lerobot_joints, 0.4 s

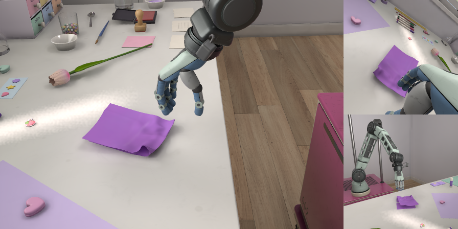R joints -81 22 -64 121 5 27 43, 752 140 816, -13 11 -99, 91 -38 -16, 49, tips 13 9 104, 17 70 105, 4 70 106, -11 70 102, -23 72 92. Camera 732 734 1182, 6 -84 -54, -100 -4 -4
{"j1.pos": -81.0, "j2.pos": 22.0, "j3.pos": -63.7, "j4.pos": 121.1, "j5.pos": 4.7, "j6.pos": 26.8, "j7.pos": 42.6, "grip.pos": 60, "thumb_x.pos": 12.6, "thumb_y.pos": 8.9, "thumb_z.pos": 104.3, "index_x.pos": 17.3, "index_y.pos": 69.9, "index_z.pos": 105.3, "middle_x.pos": 3.6, "middle_y.pos": 70.2, "middle_z.pos": 105.6, "ring_x.pos": -10.9, "ring_y.pos": 70.3, "ring_z.pos": 102.2, "little_x.pos": -23.0, "little_y.pos": 72.1, "little_z.pos": 91.9}

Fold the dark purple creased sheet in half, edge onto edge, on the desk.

{"j1.pos": -79.8, "j2.pos": 21.2, "j3.pos": -62.9, "j4.pos": 121.4, "j5.pos": 4.5, "j6.pos": 26.0, "j7.pos": 41.1, "grip.pos": 54, "thumb_x.pos": 12.6, "thumb_y.pos": 12.9, "thumb_z.pos": 104.3, "index_x.pos": 17.3, "index_y.pos": 65.9, "index_z.pos": 105.3, "middle_x.pos": 3.6, "middle_y.pos": 65.2, "middle_z.pos": 105.7, "ring_x.pos": -10.9, "ring_y.pos": 66.3, "ring_z.pos": 102.2, "little_x.pos": -23.0, "little_y.pos": 68.1, "little_z.pos": 91.8}
